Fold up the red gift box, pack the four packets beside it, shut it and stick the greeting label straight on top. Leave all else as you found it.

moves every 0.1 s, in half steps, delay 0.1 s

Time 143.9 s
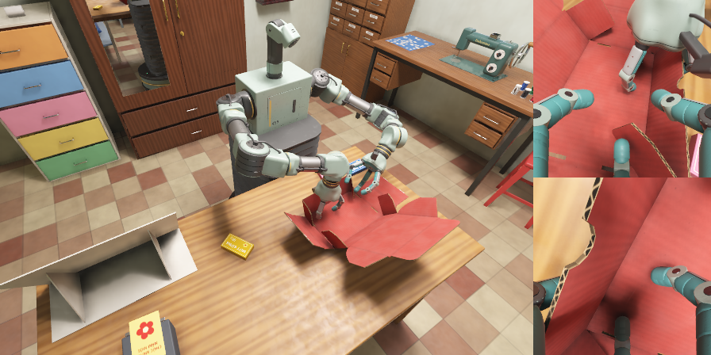C546 R560715419498600503551504414067t500458646i536520647m465521647e494638405 L592698432441558444420452535066t500541646i535480647m465480646e643686529

L585450550m499500500
Ri506507502 L560434521504504493500m500499500
L547436497510512483500
L548456487516522472500
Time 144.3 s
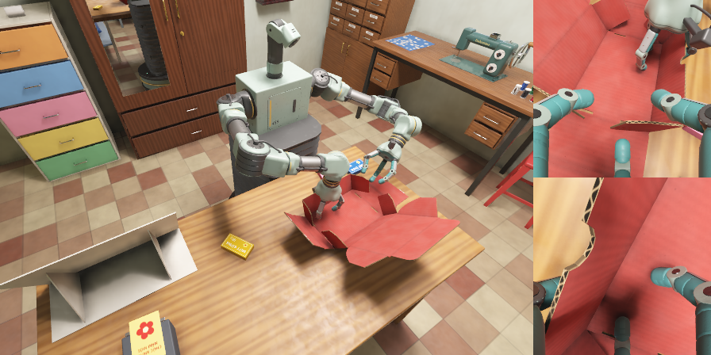C546 R560715419498600503551504414067t500458646i535521647m464521647e494638405 L608692440444558441418452532066t500541646i535480647m464480647e647680541

Rm501501501 L557482489519528465500
L565502497520530463500
L568508501522530462500
L568510501522530460500
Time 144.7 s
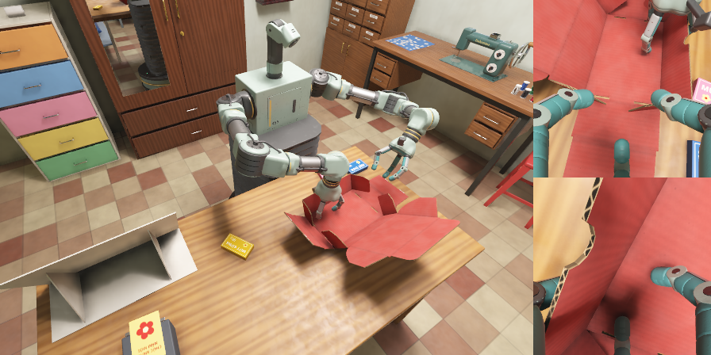C546 R560715419498600503551504414067t500458646i536520647m465521647e494638405 L617687439448572455416463539066t500541646i535480647m465479647e649668532

L567508499524532460500
L566510499524532460500
L567514499522530460500
L570532500517526467500
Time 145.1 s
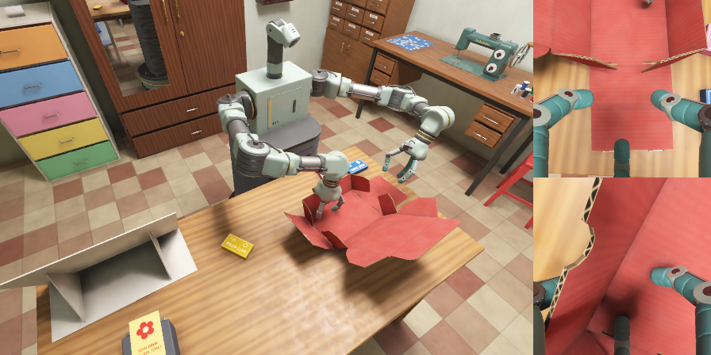C546 R560715419498600503551504414067t500458646i535520647m464521647e494638405 L629690440459587474417476551066t500541646i535480647m465479647e648656523

L570550502513520475500
Ri507508501 L562562502509512486500
L550562503
L529544501
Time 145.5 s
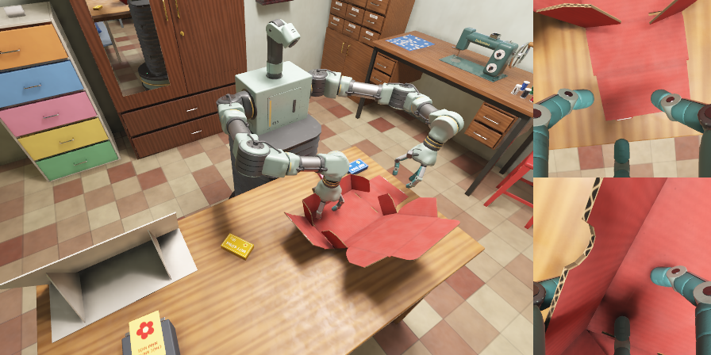C546 R560715419498600503551504414067t500458646i536520647m464521647e494638405 L641697441470595486421484559066t500541646i535480647m465479647e646651517

Rm500502501 L513522501
hold
hold
hold
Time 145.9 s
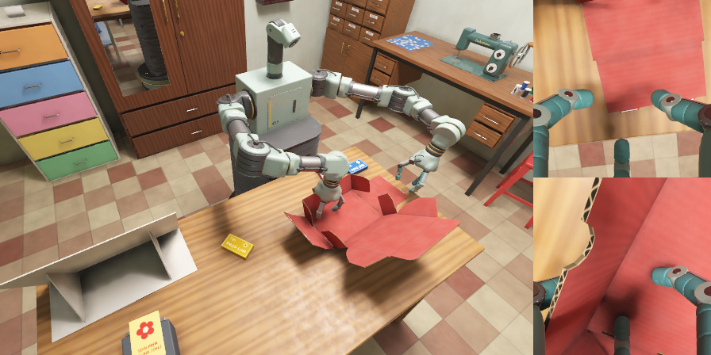C546 R560715419498600503551504414067t500458646i536521647m465521647e494638405 L645702441471595487421484560066t500541646i535480647m465479647e646653517

Lt500521500i516491500m508505502
Ri506507501 Lt500516501m507504503
Lt500523498i517490499m507504502
Lt500524495i517490498m507504502
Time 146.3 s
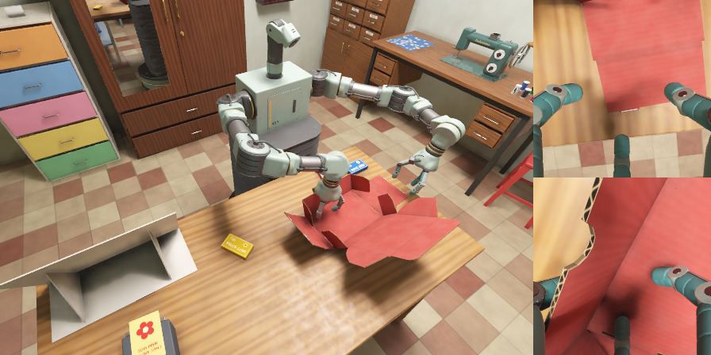C546 R560715419498600503551504414067t500458646i536521646m465521647e494638405 L645702441471595487421484560083t500557647i548472647m470482649e646653517

Lt500524494i517490496m508505501
Lt500520493i516491495m509505500
Lt500514495i516491494m510506499
Ri506506502m499502501 Lt500510497i516491493m511507498
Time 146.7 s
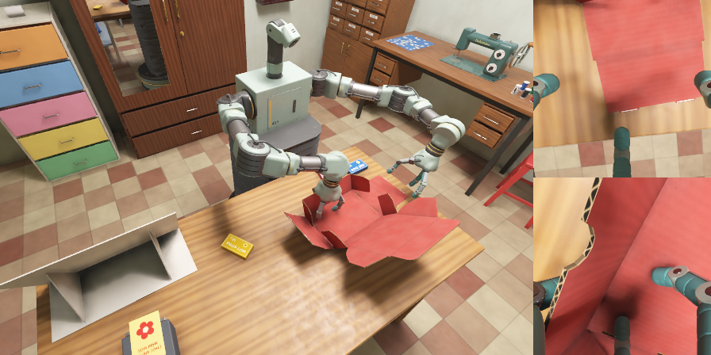C546 R560715419498600503551504414067t500458646i536521646m465521647e494638405 L645702441471595487421484560109t500585640i567461643m479487650e646653517

Lt500507498i513493494m511507497
Lt500507498i510494495m510506497
Lt500507497i508495496
Lt500507497i506496497
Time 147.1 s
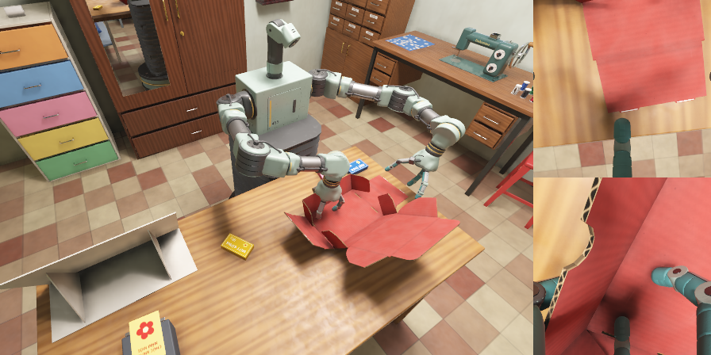C546 R560715419498600503551504414067t500458646i536521647m464521647e494638405 L645702441471595487421484560118t500596637i583452637m491495647e646653517

Rm499502500 Lt500506497i506497497
Lt500506497i506497496
Ri506506502 L490506494t500506496i506497496
L476522483t500506496i505497496
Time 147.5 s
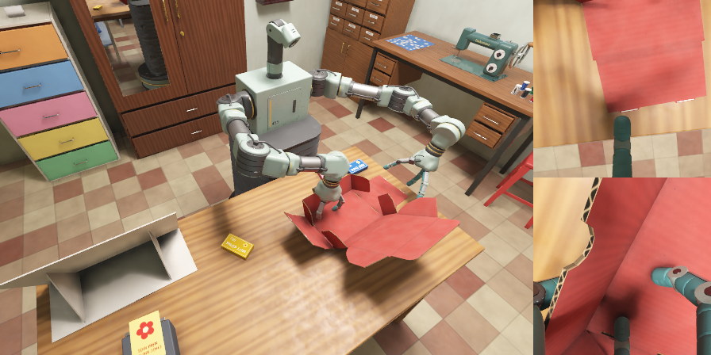C546 R560715419498600503551504414067t500458646i536521646m464521646e494638405 L645702441471595487421484560128t500604633i590448632m493496646e646653517

L456540469t500505496i504497496
Ri506505502m500502501 L439554457t500505495i504497496
L429550451t500504496i504497496
L427538449t500502498
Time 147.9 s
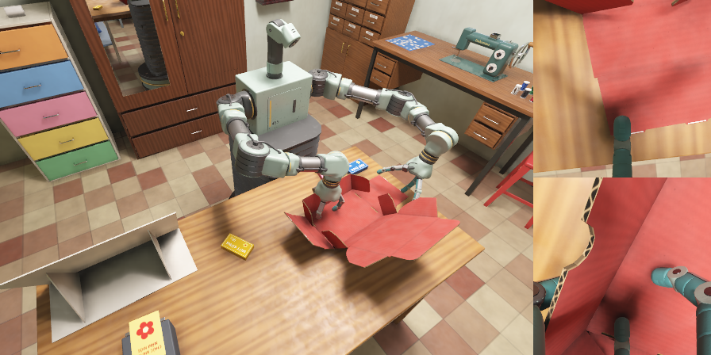C546 R560715419498600504551504414067t500458646i536521646m464521646e494639405 L638709436471595488421484560135t500611627i594446630m493496646e644657514

L432522454
L439514459
Rm500502502 L452516470i502499498e480520466
Ri506505502 L471522482e485524479
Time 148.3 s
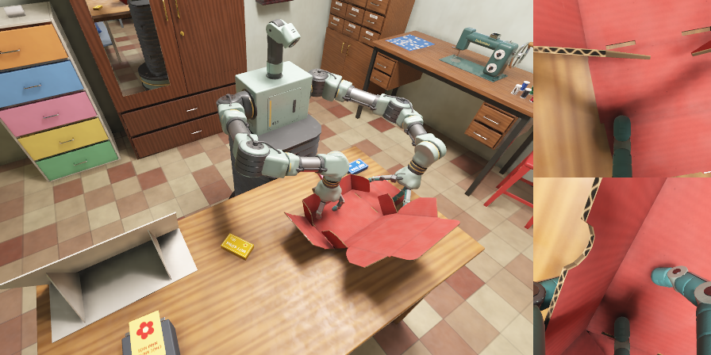C546 R560715419498600504551504414067t500458646i536521647m464521646e494639405 L628714428471595487421484560137t500612626i595444628m493496646e641661506

R498510499 L488522493
R499504494503496503500 L496514499
R503502485503494503500m499502501 Lm496497503
R504500474502490501500 Lm492494505
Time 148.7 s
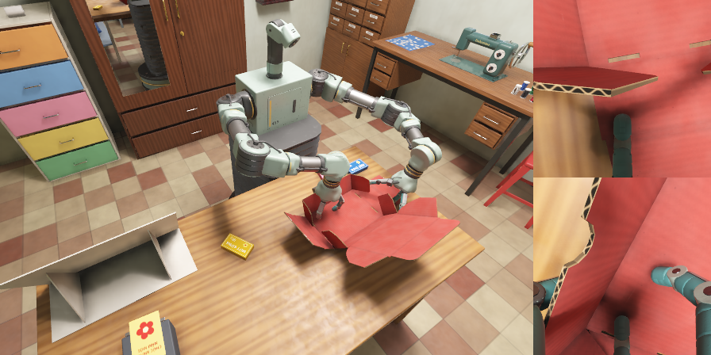C546 R560715418498600504552504415067t500458646i536521647m465520647e494638405 L625716427471595487421484559135t500612626i596444628m497499644e639663504

R504506472502492501500i505505501 Lm490493506
R501514479500494502500i503504500 Lm488491507
R500520490t500501501 Lm486490507
Rt500501500i500503499m502499499 Lm485489507
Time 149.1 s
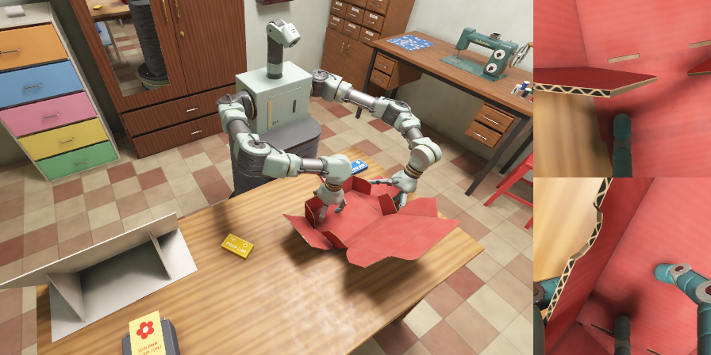C546 R561715415497600504556505417070t500458646i540521647m465520647e495638405 L625716427471595487421484559136t500612626i596444628m496498644e639663504

Rt500505500i493498499m507497499
Rt500506499i490497499m509496498 Lm485490507
Lm485491507
Rm508497499 Lm485492507
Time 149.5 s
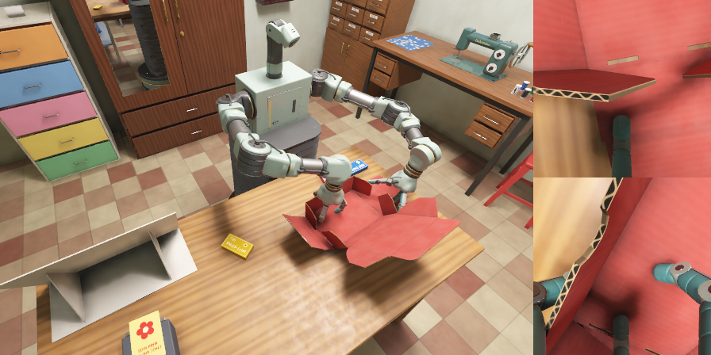C546 R561715415498600503556504417065t500459647i540520646m469518646e495639405 L625716426471595487421484560137t500612626i596444628m495497645e639663504

Rt500503499i494499500m501500500 L500508502
Rt500502500i496500501m497501501 L497498507
Rm496502501 L493486514m486492507
Rt500501500i497501501 L484486530
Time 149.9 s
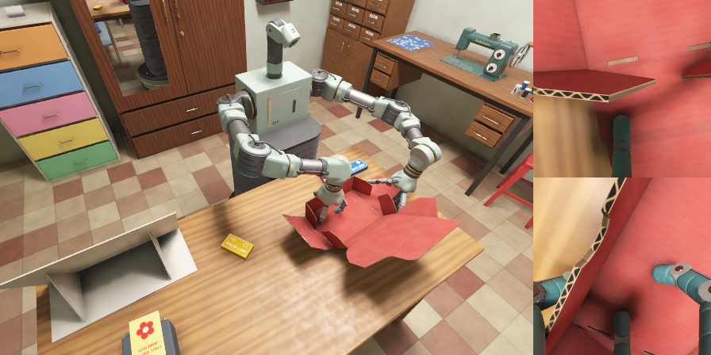C546 R561715415498600504556504417062t500458647i539520645m473516645e495639405 L625715427471595487421484560138t500612626i596444628m494496646e639663504

Ri498502501m495503501 L473490543i503499497m487495505
L467496553i505499496m492499503
Rt500501500 L463500552500498500500m498504500
Rm495503502 L466502539500492500500i504500497
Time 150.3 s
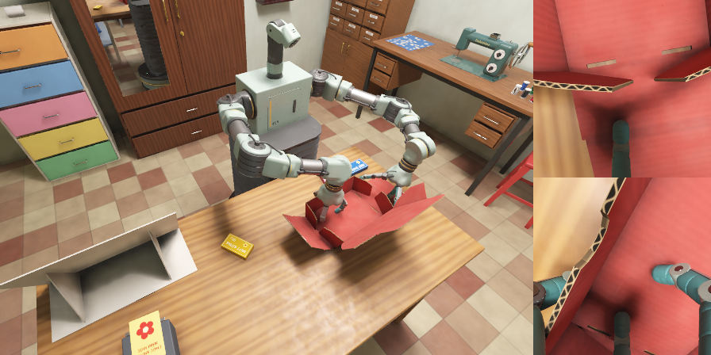C546 R562716415498600504556504417063t500458647i539519645m472516645e495639405 L621713433472595487421485559142t500612626i600442624m486491650e642663510

L470500523502484500500i499503502
L474500510502480500500m499502500
Ri499502502 L476500503502480500500
L479504499500482500500i495502504m499501500
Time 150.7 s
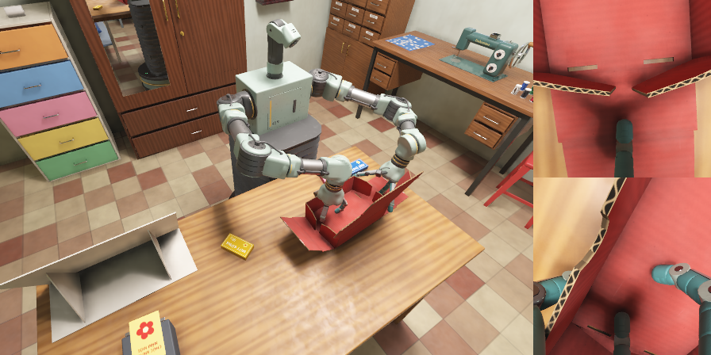C546 R562716415498600504556504417063t500457647i539519645m471516645e495639405 L617714437473595484416485552142t500612626i599443625m486495649e644665515

L483510498500486500500i495501504m499502500
Ri499502501 L487518497i495501504
L491526498t500499500i499500501m498502501
L493524496t500498501i502500499
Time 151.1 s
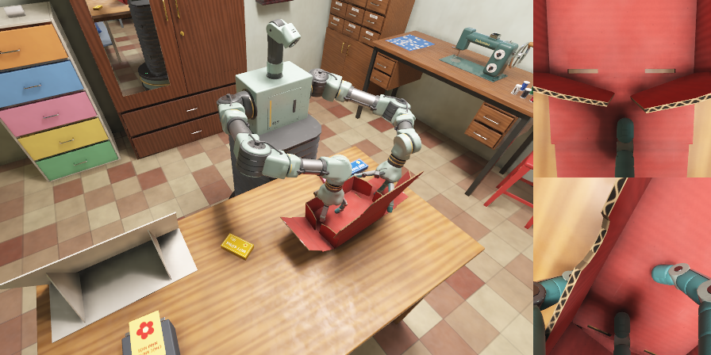C546 R562715415498600504556504417064t500457647i538520646m471517645e495639405 L615715437474595482412485545140t500613626i594444629m489498647e644667515

Lt500497502i505500497
Li506501496
L493514497
hold
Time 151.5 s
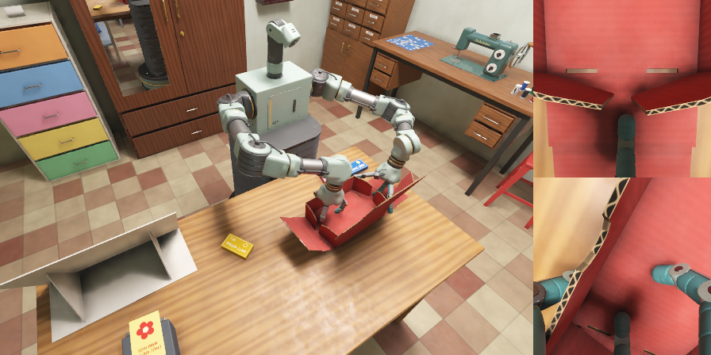C546 R562715415498600504556504417064t500458647i538520645m471517645e495639405 L615716436474595482412485545139t500611626i599443625m494502645e644668515

Lt500501500i499500500
R494500499
R492476502 Lt500501500i500499499
R490442509 Li503499497
R490404517t500501500i499501501m496502501 Lt500498502
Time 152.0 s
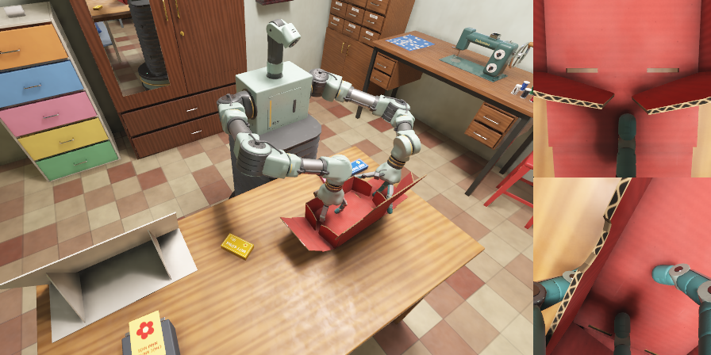C546 R561715414497600504556505417065t500458647i538521646m469518646e495638405 L615716436474595482412485545139t500613625i597443627m494503644e644668515

R486374520i498499500m497502500 Lt500497502i504500496
R480364513i498499500 Lt500496503i502502499
R482398504 Lt500495502i500503501
R488442501 Lt500496503i497505504
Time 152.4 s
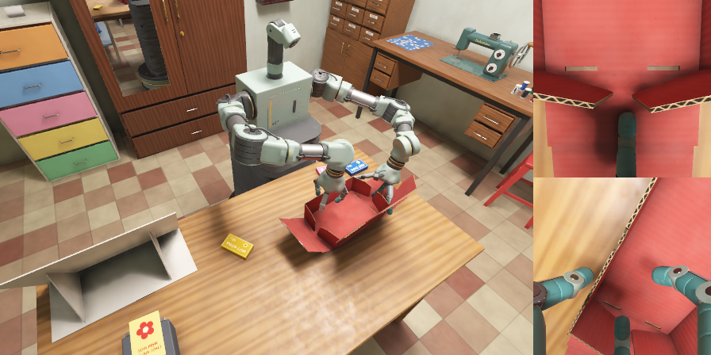C546 R559698417497600504556505417067t500459647i536521646m465520647e492627407 L614716436474595482412484545138t500611627i600442624m496504643e644668515

Lt500496502
Lt500498502i496504504
hold
L498498500500500500500
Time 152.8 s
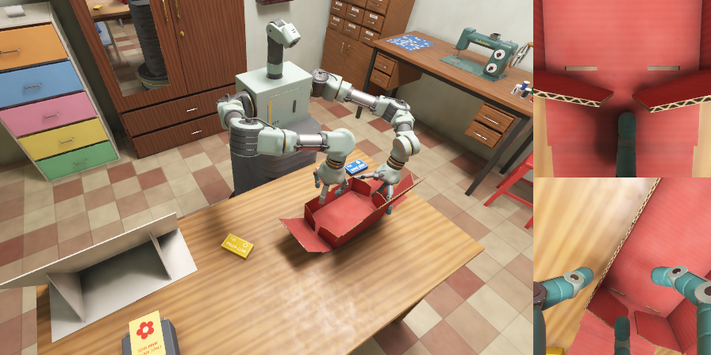C546 R558690417496600504556505417067t500459647i536521646m465521647e490622408 L614716436474595482412485545133t500608629i596446628m496504643e644668515

hold
hold
hold
hold
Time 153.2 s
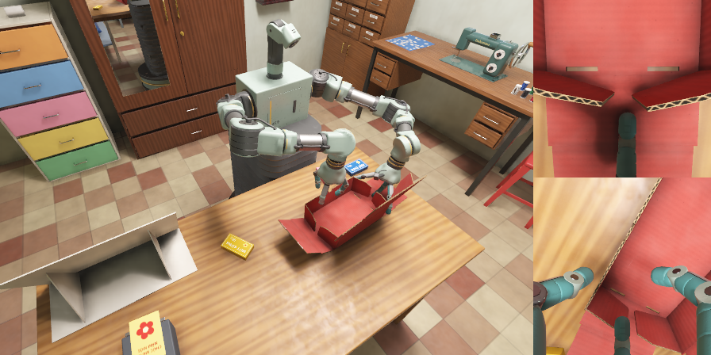C546 R558691417496600504556506417067t500459647i536521646m465521647e490622408 L614716436474595481412484545132t500607629i594446630m495504644e644668515

R481448470503506495500 L499506502501500498500
R463404439506514490500 L497512505503500497500
R452390415514534482500
R450418415521552477500
R454448416529566473500 Lt500504497i504497496
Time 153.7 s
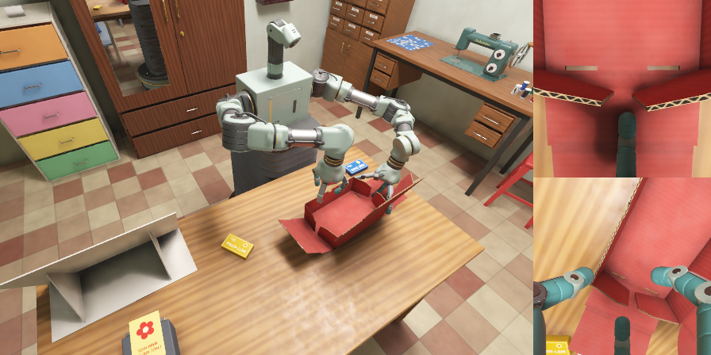C546 R554679409501600507550506414067t500459647i536521646m465521647e483618408 L614716436474595482412485544131t500607629i594446630m496504643e644668515

R456462418530570470500
R456464418530572468500 L497510503501502498500t500503498i503496496
R455464420528570469500 Li504497496
R446470418530568468500
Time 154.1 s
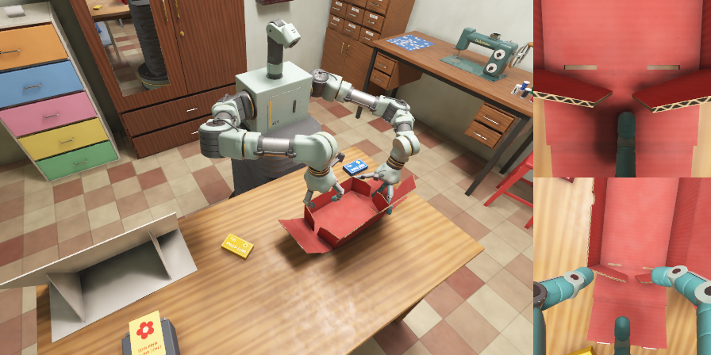C546 R548671396522596519516516403067t500459647i536521646m465521647e468622405 L614717436475595482412485544136t500611627i596444627m497504643e644668515

R435478416530562468500 Li504500497
R414498413528548469500
R395516411525534467500
R379534413521522468500
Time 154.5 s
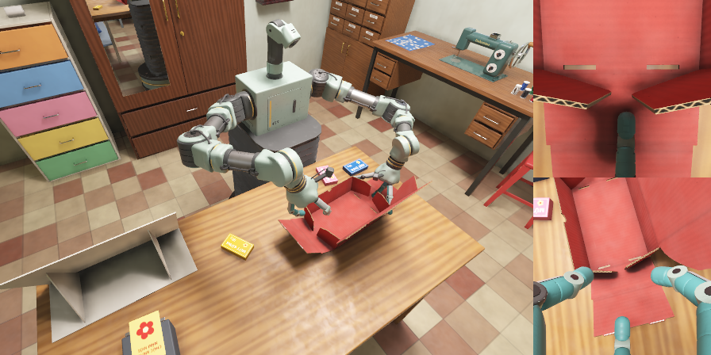C546 R539667382546586523485533407067t500459647i536521646m465521647e452630405 L614717436475595482412485544139t500611627i600441624m497504643e644668515

R378546417519516469500
R403568436515510476500
R435592460510506483500
R471612482
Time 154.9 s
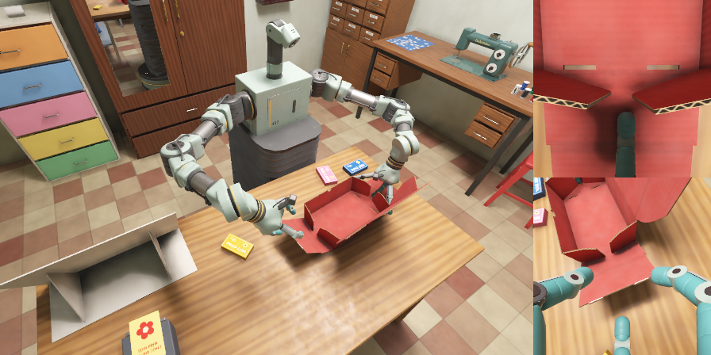C546 R520674367563573526481547414067t500459647i536521646m465521647e439641406 L614717436475595482411485544139t500611627i600441624m497504643e644668515

R491622496501502496500
R500624502e500554498
R508620508501500498500
R525594519503500493500
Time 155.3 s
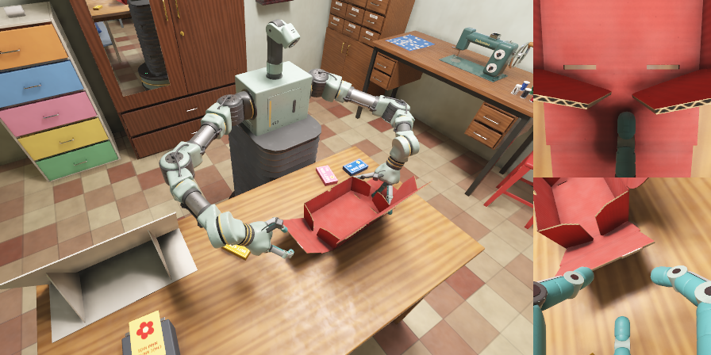C546 R516694365566570527482550415067t500459647i536521646m465521647e436652406 L614717436475595482412485544139t500611627i600441624m497504643e644668515

R544564531504500491500
R554534539504500489500
R552516539504500491500
R537506528503500493500
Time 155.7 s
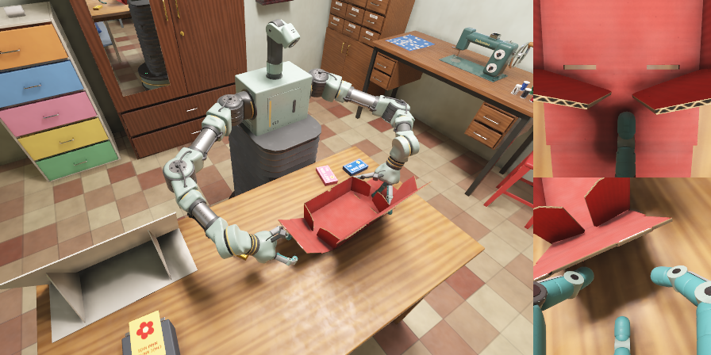C546 R522707369569567529485552416067t500459647i536521646m465521647e437659406 L614717436475595482412485544139t500611627i600441624m497504643e644668515

hold
hold
hold
hold
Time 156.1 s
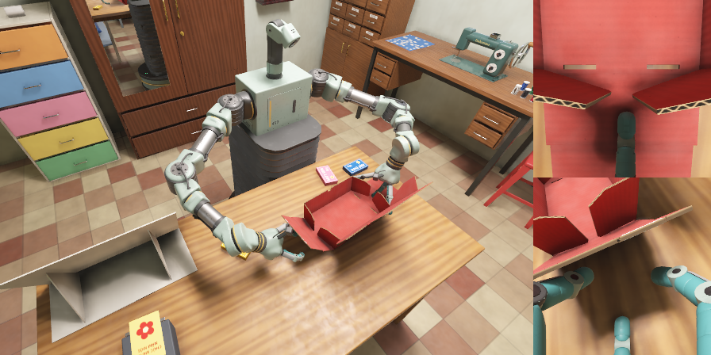C546 R527708372571564529486553417067t500459647i536521646m465521647e437660406 L614717436475595482412485544139t500611627i600441624m497504643e644668515

hold
hold
R499498502
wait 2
R513496513499496496500
R529496526498490490500
R546494541496484484500
R554494547496480482500
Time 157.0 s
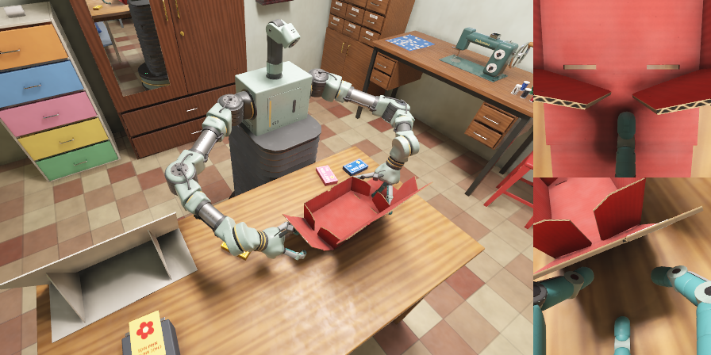C546 R529708374572562531490553416067t500459647i536521646m465521647e438661406 L614717436475595482412485544139t500611627i600441624m497504643e644668515

R556488547496480482500
R554480547494478483500
R546470541494478481500
R542460540494476481500t500499500
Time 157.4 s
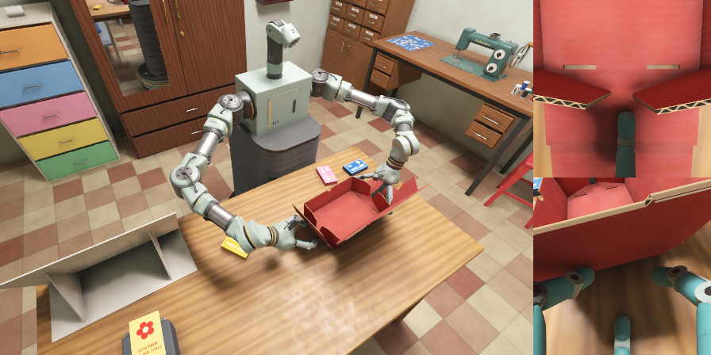C546 R538706382574556538506551414066t500460647i536521646m465521647e441664405 L614717436475595482412485544139t500611627i600441624m497504643e644668515

R539458536494476483500
R537456535494478483500
R534460531494480485500
R529466528495484487500t500498500
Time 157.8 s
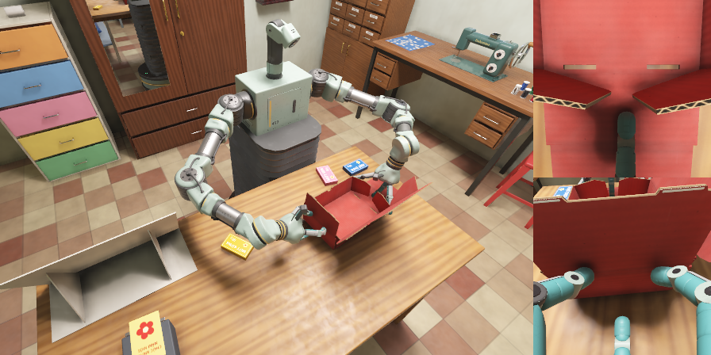C546 R544699388573550546522547414066t500459647i536521646m465521647e445664404 L614717436475595482412485544139t500611627i600441624m497504643e644668515

R521476520e521492493
hold
hold
R500498502
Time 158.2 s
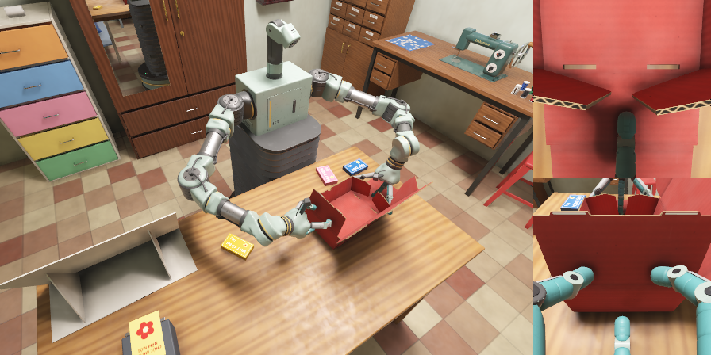C546 R548695391573547549529544415067t500459646i536521646m465521647e448663403 L614717436475595482412485544139t500611627i600441624m497504643e644668515

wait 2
Lt500492507i494505507
Lt500490509i492505509
Li494504507
R500498502500500500500 Lt500497502i499502502
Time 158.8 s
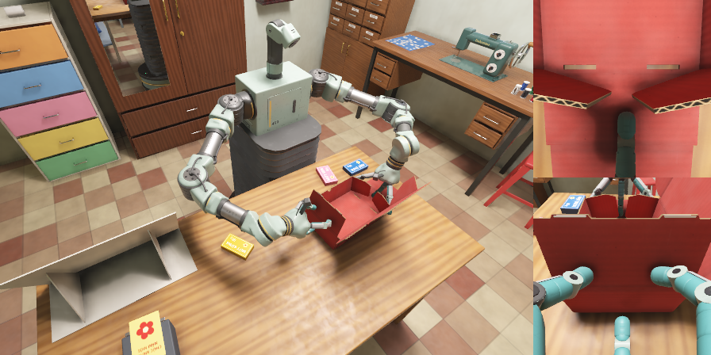C546 R548696391573547550529544415067t500459646i536521646m465521647e448663403 L614717436475595482412485544134t500607631i597443627m497504643e644668515

Lt500501499i502501499m487494507
Lt500502498m486494507
Rt500499501 Lt501502499i502501499m486493508
hold
hold
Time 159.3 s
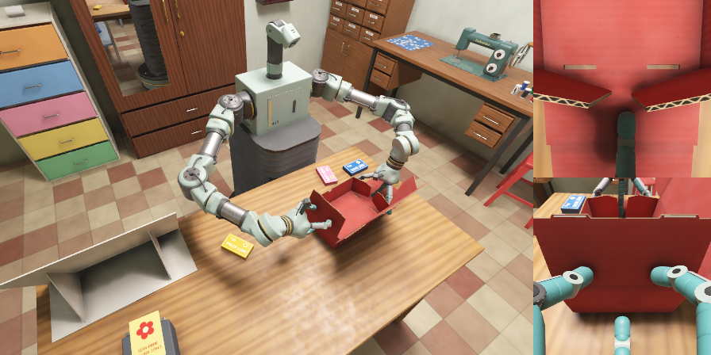C546 R548696391573547550529544415067t500458647i536521646m465521647e448663403 L614717436475595482412485544134t500607631i597443627m497504643e644668515

R512488509499500502500 L497508503500502498500
R526480516496500507500 L497508503497502497500i500502501
R531482519488498517500 L497508503495502495500i499502502
R526492516482500527500 L497508503493502496500
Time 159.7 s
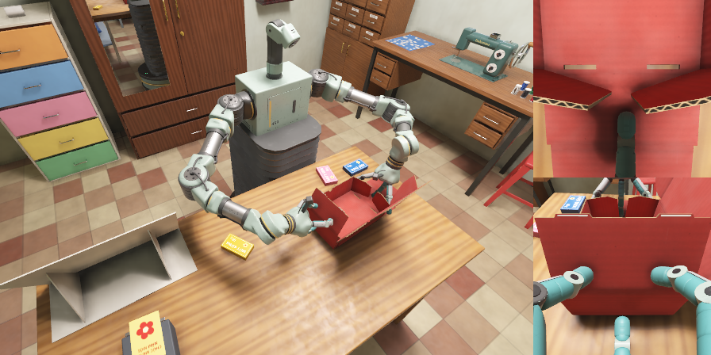C546 R549694392572549549529544415067t500458647i536521646m465521647e449662403 L614717436476595481411486544134t500607631i596442627m497504643e644668516

R520502516477500534500 Li501502500
R516508515476500536500 L497508503497502497500t500499501i502502499
R515508513474500537500t500500499 Li503502498
R515510511474500537500
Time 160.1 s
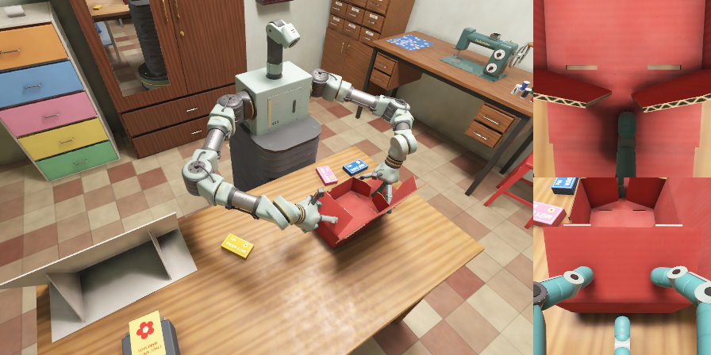C546 R552695393561567542522537410067t500458647i535521646m465521647e453655402 L614716436477595479411489545133t500607631i595443629m497504643e644668517

R513512511474500539500
R513512511476500538500i500500501
R513514511476500538500
R513514511476500538500
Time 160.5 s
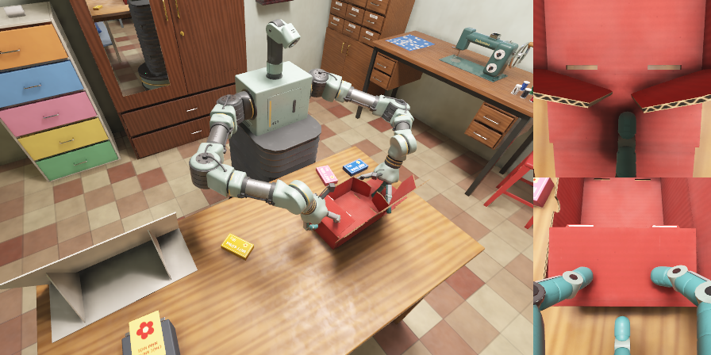C546 R554697395546583532515528405067t500458646i536520646m465521647e460647401 L614716436478595479411489545133t500607631i595443629m497504643e644668517

R515514513474500539500
R515514513474500539500i500501501
R516516515474500539500i500501501
R515518511476500536500
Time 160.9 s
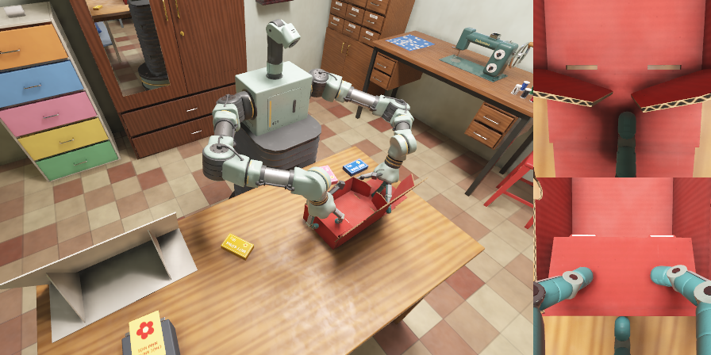C546 R556699396527594518511516402067t500458646i536520647m465521647e470638401 L614716436478595478411489545132t500607632i595444630m497504643e644668517

R512520509477500534500
R510520508481502531500i499501500
R505516505487502522500
hold
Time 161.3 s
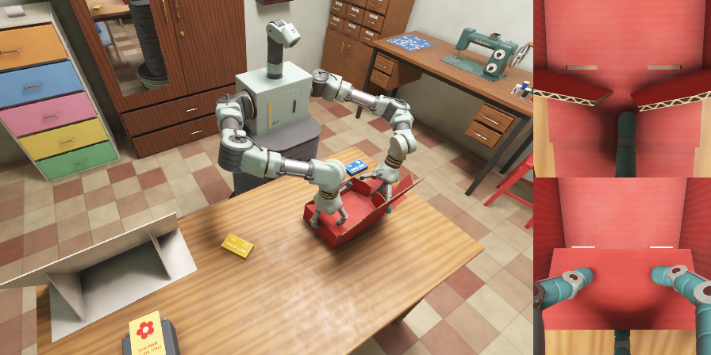C546 R558703397509599506508505400067t500458646i537520647m465521647e482632404 L614716436478595478411489545132t500607632i595444630m497504643e644668517

hold
hold
R496504501497500505500t500504501i495499500m504498500
R496508499496500509500t500510501i495498500m504497500
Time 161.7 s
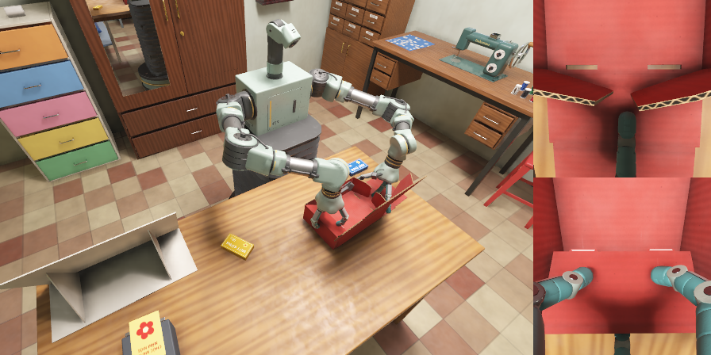C546 R558703397506600504508503400067t500458646i536520647m465521647e485631404 L614716436478595478411489545132t500607632i595444630m497504643e644668517

R494512499493500512500t500504500m504497500
R493514497493500512500t500506500i495497500m500499500
R493518497493500512500i495497500m499500500
R493520497494500510500t500505500
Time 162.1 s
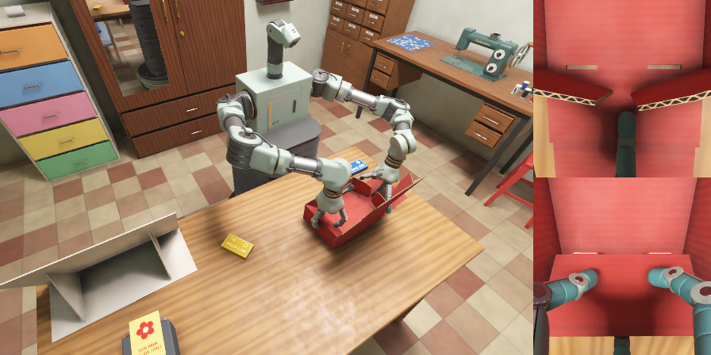C546 R557705397500600500508500400058t500465647i533518647m468518647e488630405 L614716436478595478411489545132t500607632i595444630m497504643e644668517

R493522497494500510500t500506498i493497498m508496498
R491524498t500515495i482490493m521488493
R493524497t500521492i474486488m528484488
R496524499500500500500t500514495i481490492m519489492
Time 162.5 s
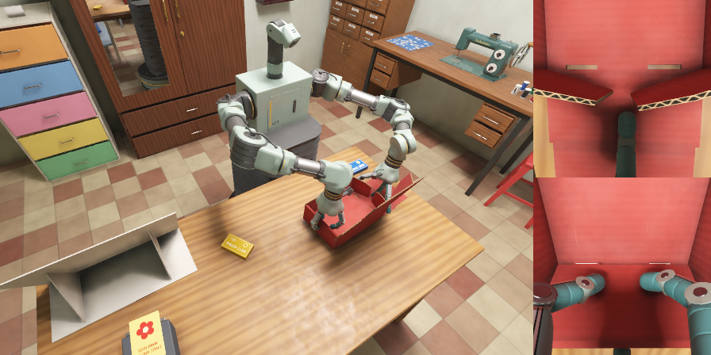C546 R556709396495600497508497400036t500475644i522511644m475514644e491631406 L614716436478595478411489545132t500607632i595444630m497504643e644668517

Rt500504500i493498499m512493497
R500516502t500498502i502505503m507496500
Rt500496502i505507504m504498500
Rt500494503i507508504m503498500
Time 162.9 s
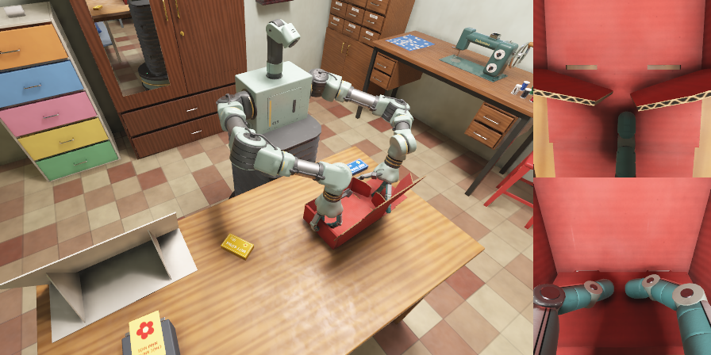C546 R556711396495600497508497400026t500481643i515505641m476514645e491632405 L614716436478595478411489545132t500607632i594444630m497504643e644668517

Rt500494502i506507503m502499500
Rt500495502i505505502m501500500
Rt500503499i496499499m508496497
R496498501t500513495i484492492m519489491
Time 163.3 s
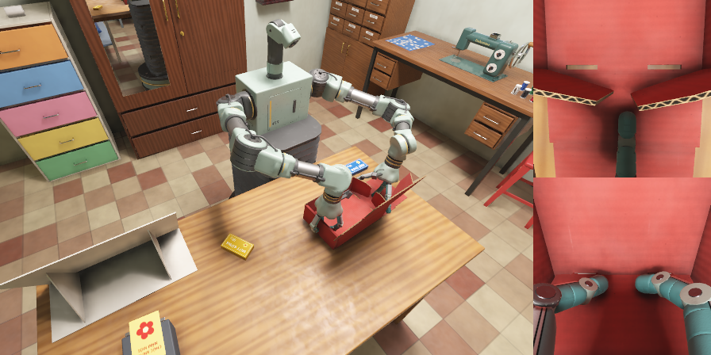C546 R556712396495600497508497400037t500475645i522512645m475514645e491633405 L614716436478595478411489545132t500607632i595444630m497504643e644668517

R494498499t500522489i473486484m530483483
R493498497i475488485m529483483
R493498496t500519490i479492488m531481481
R493500496t500514493i486497493
